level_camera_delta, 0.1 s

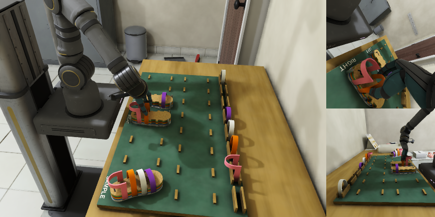R -53 571 748, 25 97 -2, 11 -1 99, 38, tips 13 13 105, 17 64 106, 3 64 105. Base. Camera 650, 1 61 79, 100 -1 0

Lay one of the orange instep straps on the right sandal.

R501500499500500500497t500502500i500498500m500500500 B500500500
